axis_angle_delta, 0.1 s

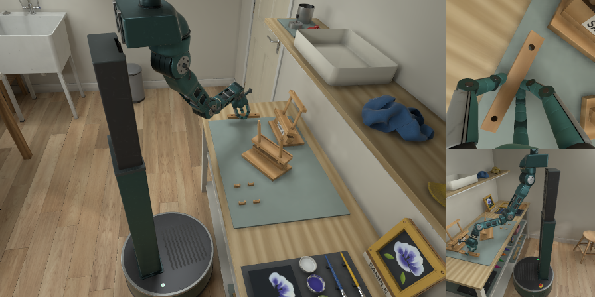R 560 297 66, 35 -8 -93, -22 -98 0, 15, tips 0 -35 152, 5 3 154, -5 3 153. Base. Camera -144 -913 1035, 33 68 -66, 92 -39 6

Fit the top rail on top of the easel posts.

position: -0.3 -1.4 1.8; rotation: 0.18 -0.12 -0.98 2.4; gripper: 3.5; thumb: 0.0 2.7 -1.1; index: -3.6 -2.1 -3.3; middle: 3.4 -2.0 -3.1
base: 0.0 0.0 0.0
